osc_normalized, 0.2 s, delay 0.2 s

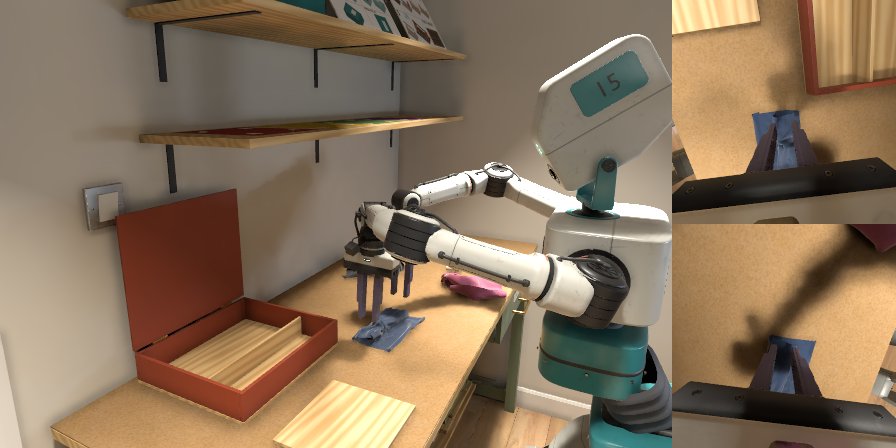R 524 -75 77, 3 0 -100, -100 -1 -3, 27. L 531 106 77, 4 0 -100, 100 1 4, 27. Base. Camera 30 1109 596, 49 -83 -25, -86 -51 -1

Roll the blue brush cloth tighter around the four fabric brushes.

[-0.138, 0.007, -0.028, -0.001, 0.018, 0.000, 0.58, -0.130, -0.007, -0.027, 0.000, 0.019, 0.000, 0.58, 0.000, 0.000, 0.000]
